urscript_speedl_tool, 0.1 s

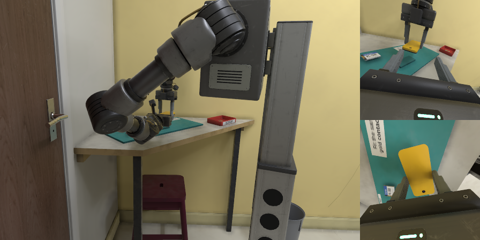R -68 265 1295, 0 100 0, 92 0 -38, 57. L -71 251 1147, 17 0 98, 98 0 -17, 76. Base. Camera 1214, 1 23 97, 100 -4 0

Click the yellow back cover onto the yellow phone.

speedl(in_tool([-0.067, -0.039, 0.069, -0.02, -0.03, 0.66]), a=5) # right
rq_move(146) # right
speedl(in_tool([0.012, -0.001, -0.012, 0.00, 0.00, 0.00]), a=5) # left
rq_move(80) # left
set_base([0.000, 0.000, 0.00])
